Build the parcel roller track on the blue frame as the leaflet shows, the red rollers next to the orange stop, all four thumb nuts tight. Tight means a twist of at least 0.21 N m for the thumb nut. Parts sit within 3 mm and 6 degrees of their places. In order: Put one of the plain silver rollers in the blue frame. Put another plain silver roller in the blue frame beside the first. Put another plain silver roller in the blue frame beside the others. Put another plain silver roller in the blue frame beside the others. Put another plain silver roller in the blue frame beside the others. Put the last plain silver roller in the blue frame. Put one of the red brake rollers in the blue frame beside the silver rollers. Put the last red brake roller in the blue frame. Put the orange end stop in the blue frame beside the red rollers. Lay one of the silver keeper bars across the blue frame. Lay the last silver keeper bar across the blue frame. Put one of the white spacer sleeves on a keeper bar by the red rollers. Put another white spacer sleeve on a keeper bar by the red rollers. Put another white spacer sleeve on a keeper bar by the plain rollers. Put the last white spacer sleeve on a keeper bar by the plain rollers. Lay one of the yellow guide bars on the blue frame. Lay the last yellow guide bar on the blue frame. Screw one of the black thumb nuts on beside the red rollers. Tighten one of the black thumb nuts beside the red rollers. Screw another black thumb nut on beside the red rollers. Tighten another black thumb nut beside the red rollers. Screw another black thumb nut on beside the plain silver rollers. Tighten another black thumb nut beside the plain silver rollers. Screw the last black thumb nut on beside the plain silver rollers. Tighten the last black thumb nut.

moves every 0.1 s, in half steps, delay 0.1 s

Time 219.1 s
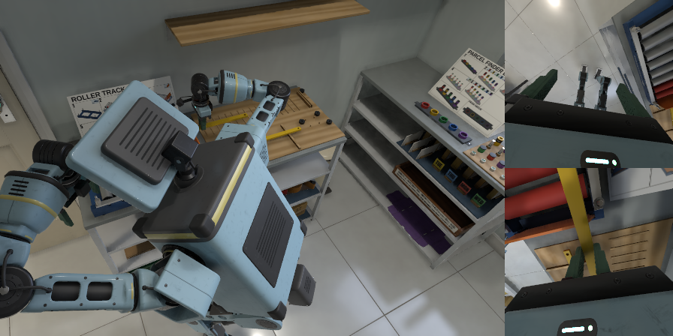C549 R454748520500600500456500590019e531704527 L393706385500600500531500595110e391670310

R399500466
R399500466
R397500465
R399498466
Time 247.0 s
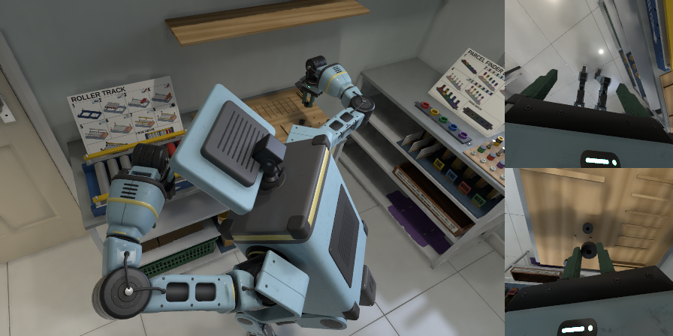C549 R581748571500600501422499563028e621701505 L449706385500600500531500595110e447671311

R414480434497456501500e495498506
R414484434497454501500e490500511
R414486435497454501500e485504517
R414488435499454502500e481506522
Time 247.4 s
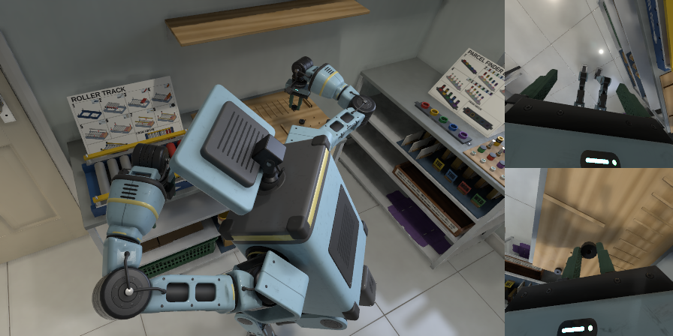C549 R563743557500600500406500534028e619701506 L449706385500600500531500595110e447670311

R414492434499452502500
R414494434499452502500
R414496434498452499500
R414496435498452499500e453508542
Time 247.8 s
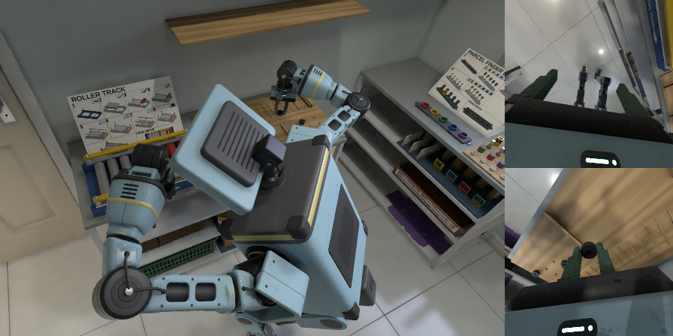C549 R545742542500600500400500499028e613701513 L449706385500600500531500595110e447670311

R415498436497452501500e445514544
R414500434499450502500
R416500435500452500500
R416500435500454500500
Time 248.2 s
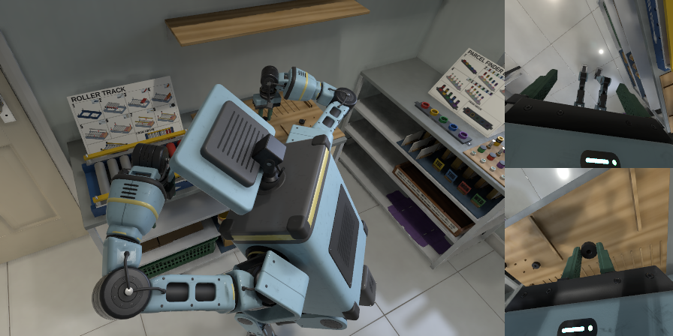C549 R526741528500600500407500464028e599703522 L449706385500600500531500595110e447670311

R417500433499454502500
R416500430499454502500
R418500431500456500500
R421500430498456499500
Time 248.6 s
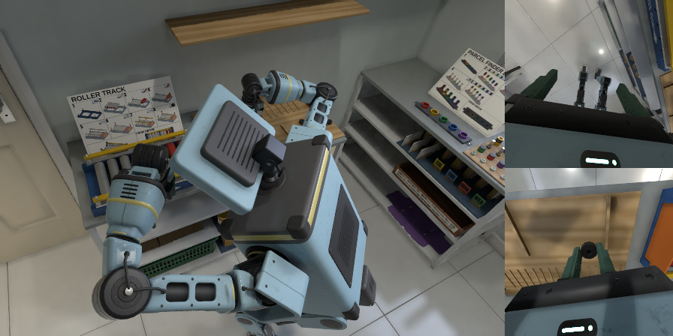C549 R506741512500600500427500432028e579705530 L449706385500600500531500595110e447670311

R422500426498456499500
R423500425500458500500
R423500425499462502500e386508502
R425500426499464502500e388502492
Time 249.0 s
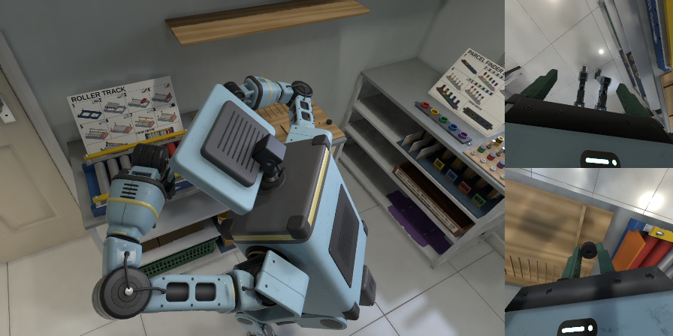C549 R490741496501600500452500412028e554708533 L449706385500600500531500595110e447670311

R426500424499466502500e389506486
R430502424500468500500e392506479
R439502433500472500500e408496475
R449498446499480502500e430482475
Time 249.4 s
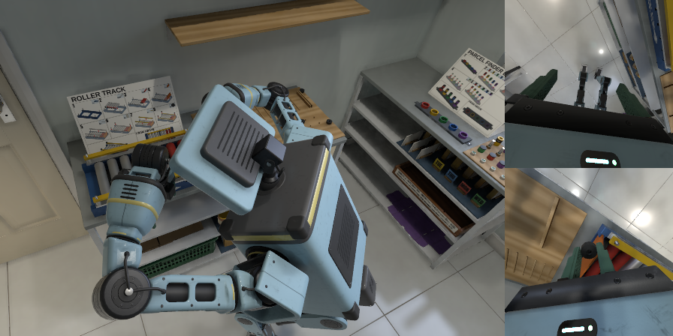C549 R477741481501600500472500404028e531708528 L449706385500600500531500595110e447670311

R464500460499486502500e453484482
R476500472499490502500
R486502484
R493500492500498500500
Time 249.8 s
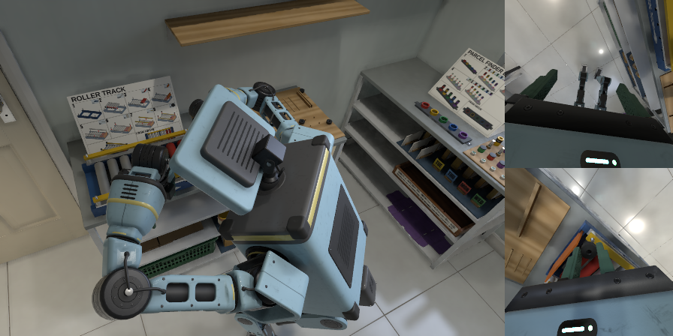C549 R469741473500600500481500402028e523706525 L449706385500600500531500595110e447670311

R497500496
hold
hold
hold
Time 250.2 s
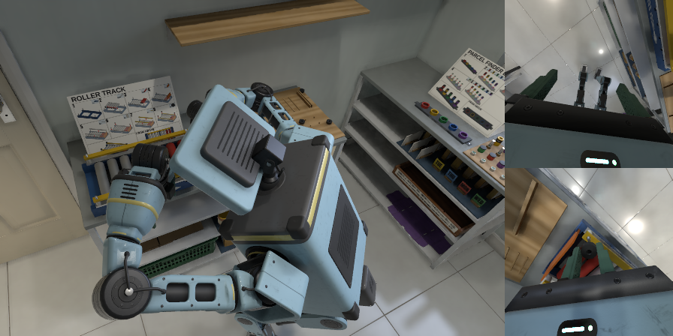C549 R469741473500600500482500402028e522706525 L449706385500600501531500595110e447670311

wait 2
R502516501
R503532499
R503536499
R500528500
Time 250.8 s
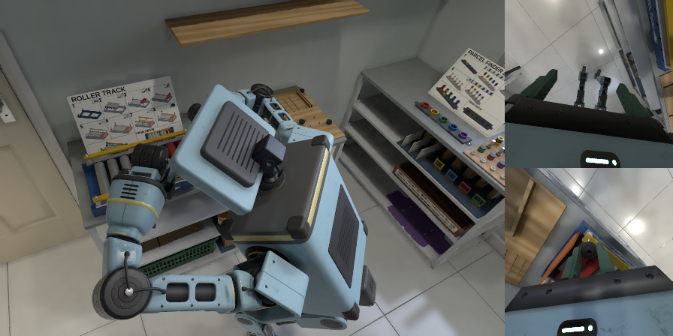C549 R469747473500600500482500402028e523708525 L449706385500600501531500595110e447670311

R500520500
R500516500
R500516500
R500514500
